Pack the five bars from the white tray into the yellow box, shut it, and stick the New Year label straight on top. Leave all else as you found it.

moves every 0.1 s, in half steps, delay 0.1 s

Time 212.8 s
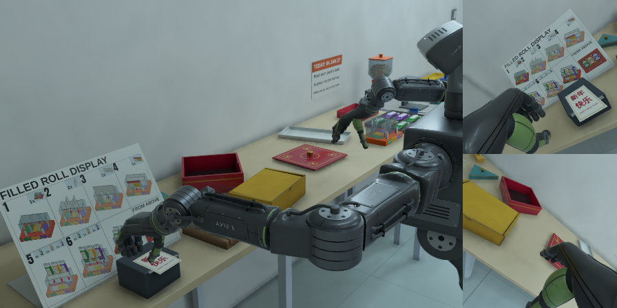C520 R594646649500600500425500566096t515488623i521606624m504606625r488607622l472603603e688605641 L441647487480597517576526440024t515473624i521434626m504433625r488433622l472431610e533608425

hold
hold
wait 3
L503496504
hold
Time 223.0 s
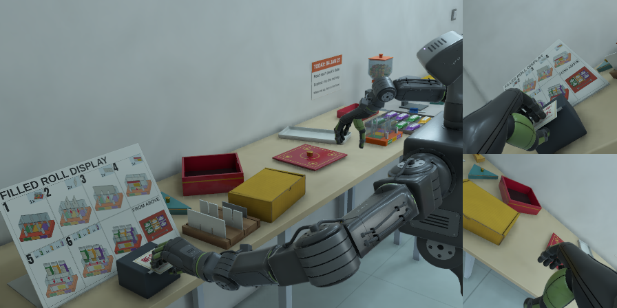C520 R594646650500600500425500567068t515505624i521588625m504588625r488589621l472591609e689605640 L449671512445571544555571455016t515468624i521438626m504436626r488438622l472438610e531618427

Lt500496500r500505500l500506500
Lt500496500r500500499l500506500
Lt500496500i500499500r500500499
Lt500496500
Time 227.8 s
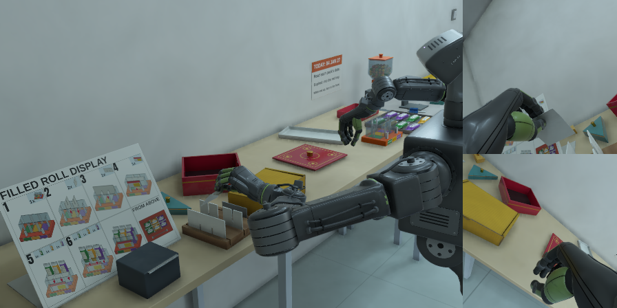C520 R594647650500600500425500567011t515534624i521560625m504560625r488561622l472563609e689606641 L490646574431550552543586474000t516451622i522442624m505440624r488447620l473442610e510626470

Rt500499500i500501501 L565498614e498526641
L565498614502498501500t503480490i498516493m500509495r500501500e511524638
R490498497500498500500 L563500613503498499500e525522637
R474502499500496500500 L563502613503498499500e538520634
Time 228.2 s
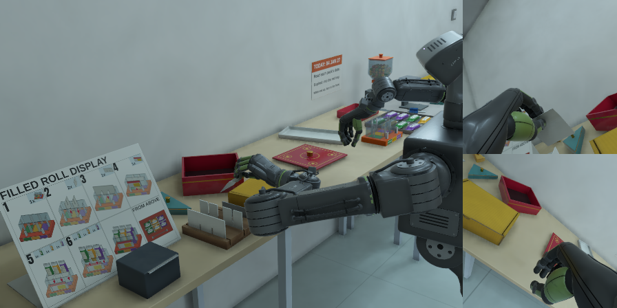C520 R593646650500600500425500566012t515533624i521561626m504560625r488561622l472563609e688606641 L503646599430550551544586475000t515451622i520442624m504441623r488448620l473442610e512632500

R445504500501490503500 L563500613503498499500t504480490m500508496r500499500e549516628
R411510499503484504500 L563502613501498498500e559516622
R386512501503480504500e402470524 L556506600501498498500e563514604
R376514500503478504500 L544516579r500501500e559514580
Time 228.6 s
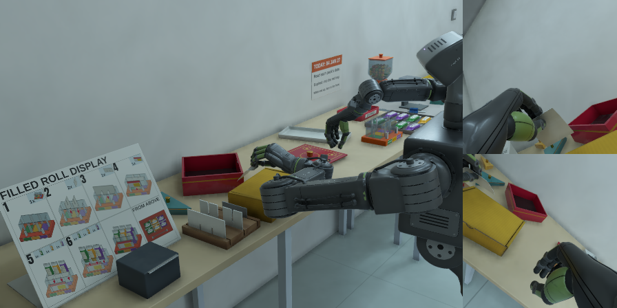C520 R579648651499600501420499560012t515533624i521561626m504560625r488561622l472563609e679603644 L515647621429550550545586477000t515451622i520442624m504441623r488447620l473442610e520634520

R371510500502478505500 L529526550502500501500e545516550
R371514500502476505500 L517538519501500498500e528522525
R371514500503476504500 L508538502499500497500r500499500e514522507
R371512500503478504500 L507534495497500496500e508516502
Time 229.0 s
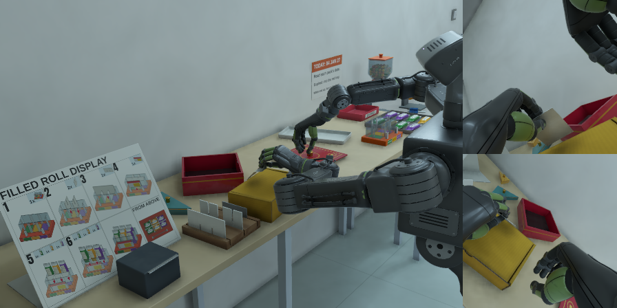C520 R552652652497600501411497545012t515533624i521561626m504560625r488561622l472563609e655598647 L521654630429551549546586477000t515451622i520442624m504441623r488448620l473442610e530638532

R378514495502480505500 L509532491496500494500
R395518483502484505500 L511526492495500491500t504481491r500501500
R416524466503490504500 L511522490494500490500
R437530447503494504500 L511522490494500490500
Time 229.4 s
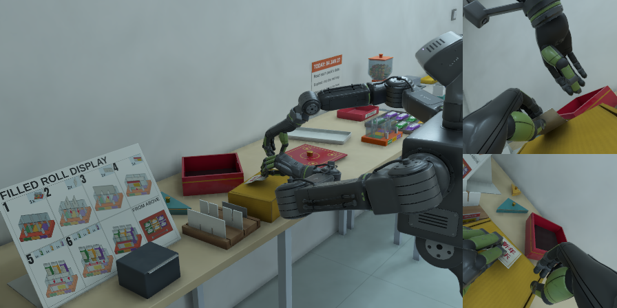C520 R525657649495600502405494532012t515533624i521561626m504560625r488561622l472563609e627602642 L523662629433557547551582474000t515451623i520442624m504441623r488447620l473442610e531642532

R451530436e446510478 L510520489495500491500m500508496r500499500
R458530435e449508477 L510518489495500491500
R466524446e459508480 L509514491495500493500
R478516463 L504508495496500494500i500517493r500501500
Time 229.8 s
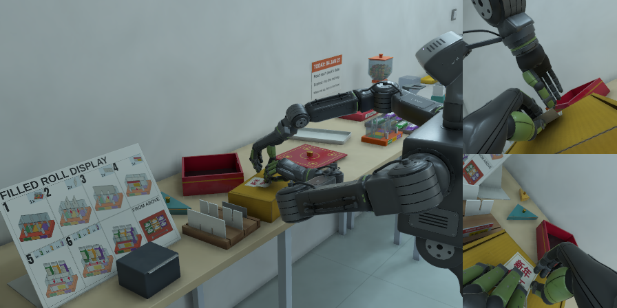C520 R516664636493600502405493530012t515533624i521561626m504560625r488561622l472563609e617604638 L525666627436563545556578471000t515451622i520442624m503441623r488446620l473442610e532644531

R489508481 L504506497
hold
hold
hold
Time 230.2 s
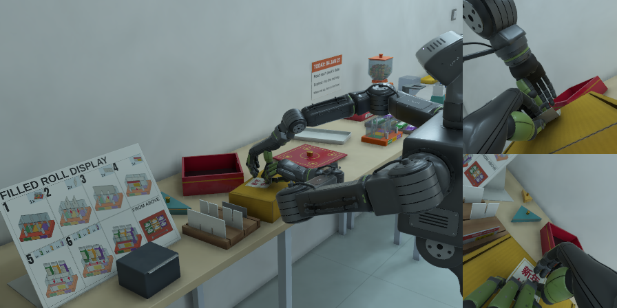C520 R514665634493600502405493531012t515533624i521561626m504560625r488561622l472563609e615605637 L526666627437564544557577471000t515451622i519442624m503441623r488446621l473442610e532644531

hold
Lt504483492r500502499
R500496496
hold
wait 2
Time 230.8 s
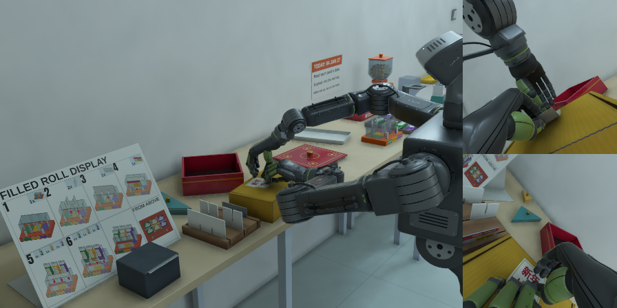C520 R514665634493600502405493531012t515533624i521561626m504560625r488561622l472563609e615604637 L526666627437564544557577471000t515451622i519442624m503441623r488446621l473442610e532644531

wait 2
L504502495498502499500i501518492r500503498
L508502493498506499500
L513502491500510500500
L516500490500510500500
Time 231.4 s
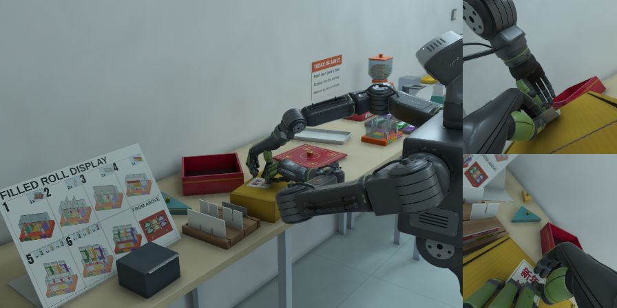C520 R514665634493600502405493531012t515533624i521561626m504560625r488561622l472563609e615604637 L526666627438564545557576469000t516451623i521442625m503441623r488447620l473442610e531644530

L515500492500510500500t502482491
L510500494
L504500495500504500500
hold
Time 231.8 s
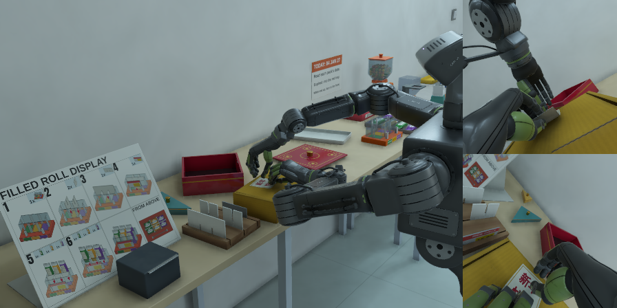C520 R514665634493600502405493531012t515533624i521561626m504560625r488561622l472563609e615604637 L529666626441564549554576466000t516451623i521442625m503442623r487448620l473442610e529644528

L501498498
hold
hold
R512498508497504501500
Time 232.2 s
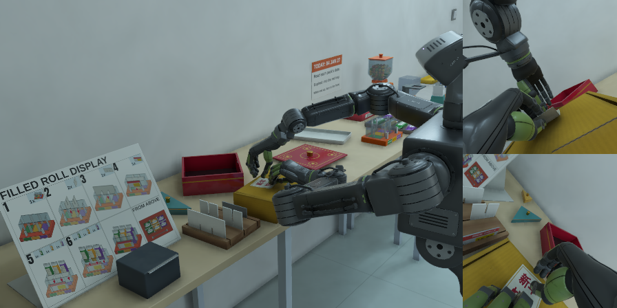C520 R514665634493600502405493531012t515533624i521561626m504560625r488561622l472563609e615604637 L529666626441564549554576465000t516451623i521442625m503442623r487448620l473442610e529644528

R524498518494508504500
R539498534491512505500
R549498546488514506500
R553500550488516507500e560506527 Lt501482491r501503499
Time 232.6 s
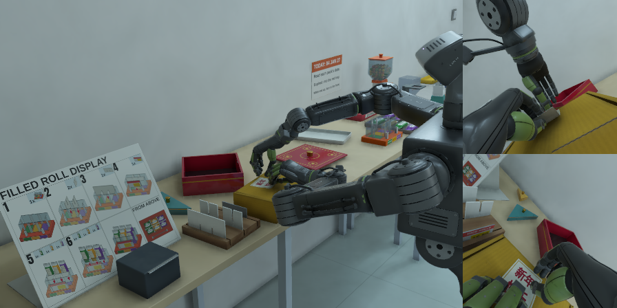C520 R520665639491600498408492537012t515533624i521561626m504560625r488561622l472563609e624606642 L529666626441564549554576465000t516451623i521442625m503442623r488448620l473442610e529644528

R554500548486518506500e560506522
R545504540488514506500e548508516
R533512527491510505500
R515512514
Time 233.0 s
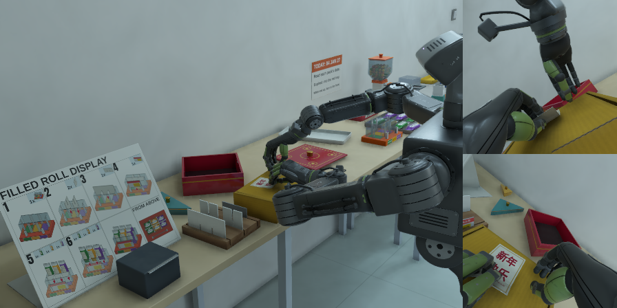C520 R529666648486599491412492547012t515533624i521561626m504560625r488561622l472563609e633607645 L529666626441564549554577465000t516451623i521442625m503442623r488448620l473442610e529644528

R505520503
R501516498 L499500497
R499510497500502500500
L499494497502500501500
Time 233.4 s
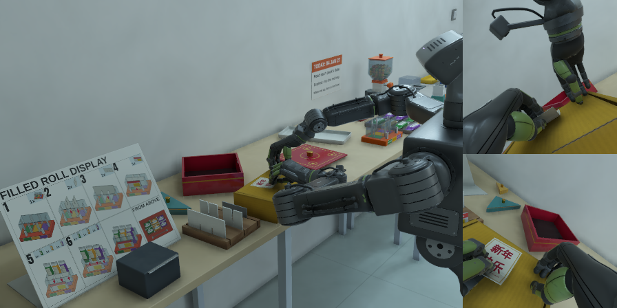C520 R531669650484598489414491550012t515533624i521561626m504560625r488561622l472563609e636609646 L529666626441564550554576465000t516452623i521442625m503442623r488448620l473442610e529644528

R502506496 L498488499504500502500
L498480499505500504500
Rm500501501 L500472500505500507500t501482491r500497501e497486507
L500470500505500509500
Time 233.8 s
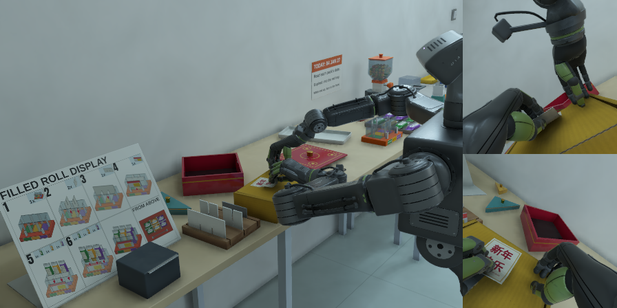C520 R531669650484598489414491550012t515533624i521561626m504560625r488561622l472563609e636609646 L529664626440562551553578466000t516452623i521442624m503442623r488450619l473442610e529643528

Rt500501501 L502470501505500507500
L499470502505500507500
Rm499502501 L497472501507500508500
L497472501506500510500
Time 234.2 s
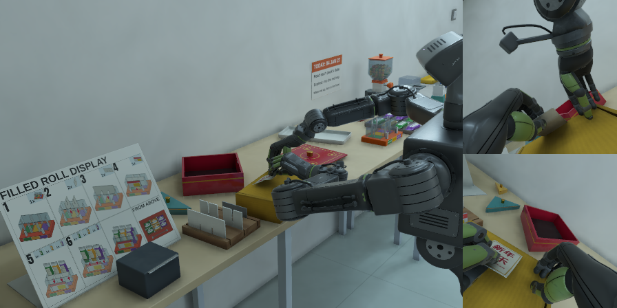C520 R531669650484598489414491550011t515534625i521561626m504560625r488561622l472563609e636609646 L529658627437557553548582469000t516452623i521442624m504442623r488447620l473442610e528641529

L498474499505500507500
R501508498t501499500 L500478500504500506500
L498484499503500504500
hold
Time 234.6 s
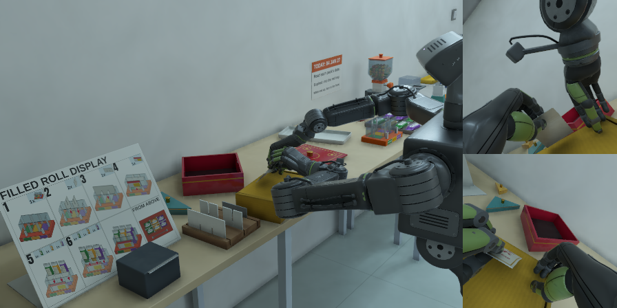C520 R531669650484598489414491550011t515534625i521561626m504560625r488561622l472563609e636609646 L529653627434551555544586473000t516452623i521442624m504442623r488447620l473442610e528639529

hold
Rt501499500m500502501
hold
Rm501502501
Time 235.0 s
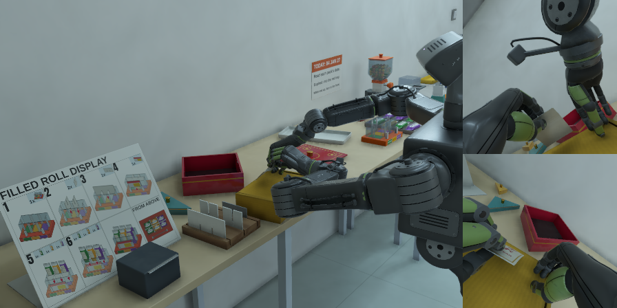C520 R531669650484598489414491550011t515534624i521561626m504560625r488561622l472563609e636609646 L528652627434550555543586473000t516452623i521442624m504442623r488447620l473442610e528639529

L501498498
Rt500498500
L500498496
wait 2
Rm499503502
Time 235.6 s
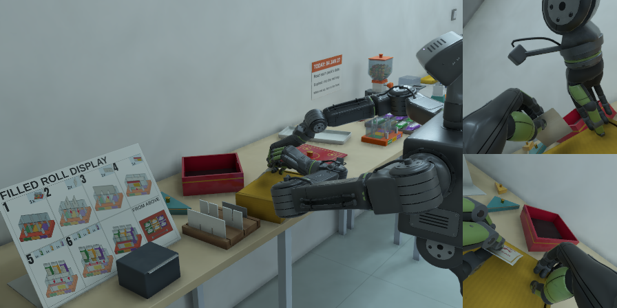C520 R531669651484598489414491550012t516533624i521561626m505560625r488561622l472563609e636609646 L528652627434550555543586473000t516452623i521442624m504442623r488447620l473442610e528639529

hold
L501498498t501481491i498518492
Rt499499500 L503502499499500502500e504494506
L507506499496498503500
L509510500496498503500i502519491
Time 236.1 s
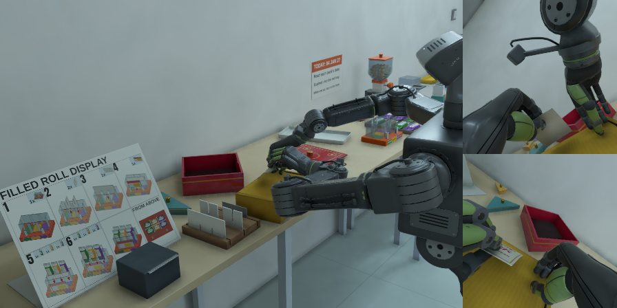C520 R531669650483598489414491550012t515533624i521561626m504560625r488561622l472563609e636609646 L529653627433550554542586472000t514452623i517443624m503442623r488447620l473442610e528638530

L512516499496500503500
Rm500504502 L509518495497500501500
L508518493495500496500
L511518492495500493500t502479490i499517492
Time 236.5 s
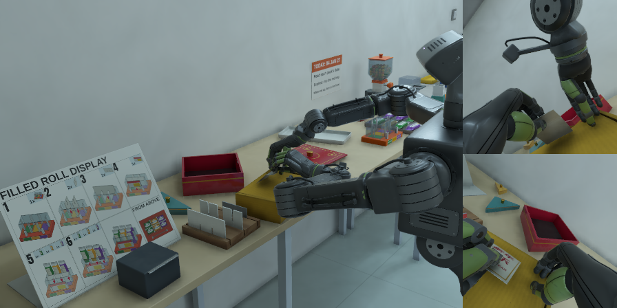C520 R531669650483598489414491550012t515533624i521561626m504560625r488561622l472563609e636609646 L531657627433552553542585470000t515453623i521444624m504442623r488447620l473442610e530640531

Rt499500501 L511516492494500490500
L511516492493500488500
L511516492494500490500i496514493
Rm500504502 L508516493495500491500
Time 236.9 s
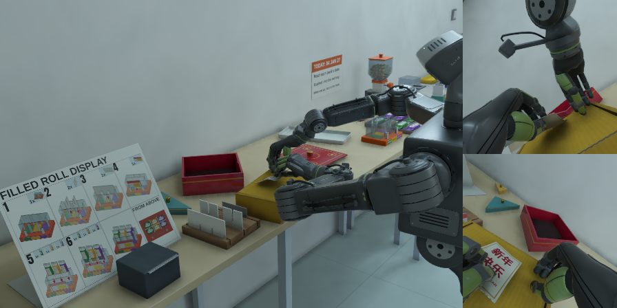C520 R531669650483598489414491550012t515534625i521561626m504560625r488561622l472563609e636609646 L533661625436559550548581466000t514454623i524445623m504441623r488447620l473442610e530642530

L507514495495500491500
L504510495t506478489i499515493
Rt499498500 L502506496499500497500e501496503
Le498494504
